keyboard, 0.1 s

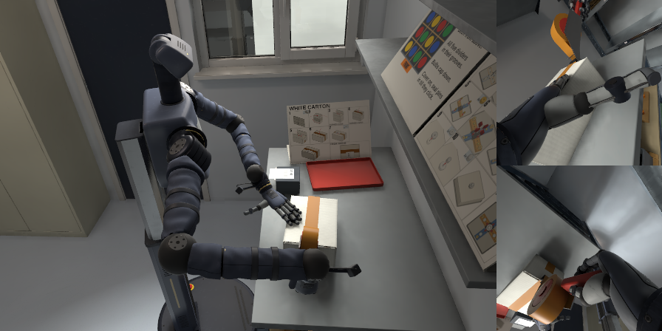R 107 853 689, 3 40 91, -13 91 -40, 15, tips 17 31 124, 20 61 125, 6 61 124, -13 49 114, -14 26 67. L 46 1028 1057, 20 94 -27, -55 34 77, 96, tips 123 -4 33, 27 -149 89, 3 -160 93, -19 -150 90, -42 -126 81. Base. Camera 1095, -4 57 82, 100 8 0

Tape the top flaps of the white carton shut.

R> a1 f3 l1 x15 middle 0 -1 -1 L> index 1 1 1 middle 1 0 0
